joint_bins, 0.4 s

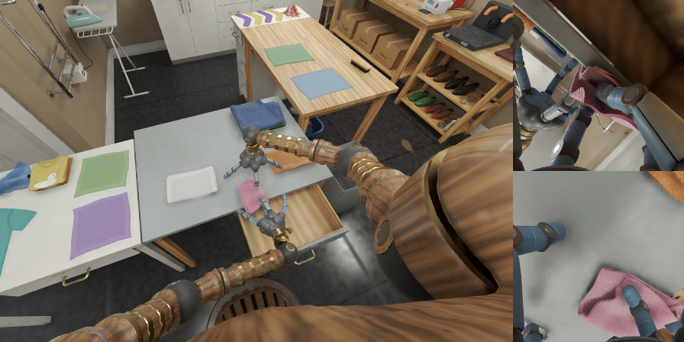R joints 43 52 -97 77 54 -78 -132, 684 -220 828, -2 0 -100, -99 14 2, 108, tips 0 -65 179, 146 0 157, 0 63 179, -146 0 157. L joints -16 16 -76 65 -59 -80 108, 510 -206 817, 95 0 -30, -30 0 -95, 2, tips 0 7 179, 116 0 177, -1 -14 181, -122 0 175. Torso joints 533. Base. Head -20 56. Camera 102 -27 1766, 52 -19 -83, -34 -94 0

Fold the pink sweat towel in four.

129 127 127 128 125 132 128 141 128 128 128 128 128 128 129 129 128 128 128 128 126 129 129 125 129 129 130 0 128 128 128 128 128 128 128 128 128 128 128 128 128 128 128 128 128 128
